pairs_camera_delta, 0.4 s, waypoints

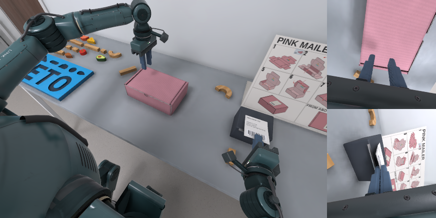R 302 98 475, 44 -53 73, 8 -78 -62, 0. L -75 -199 658, 1 61 79, -52 68 -52, 30. Base. Camera 1303, -1 -61 -80

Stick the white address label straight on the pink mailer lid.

R: position x=-19 y=-15 z=-33 rotation rx=+0.1 ry=+0.0 rz=+0.2 grip=+1 | L: position x=+0 y=+0 z=+0 | base forward=+0 left=+0 turn_left=+0.0
